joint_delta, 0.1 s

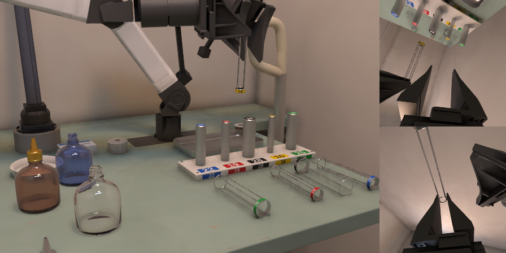R joints 70 43 61 -16 88 7, 291 356 264, 31 95 3, -95 30 12, 18. L joints -71 -36 119 70 41 -46, 217 427 210, 81 4 -58, -15 98 -14, 46. Camera 954 -94 290, -86 44 -26, 45 89 0

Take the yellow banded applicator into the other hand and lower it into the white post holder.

R514567418489509469498 L462530495512496459500
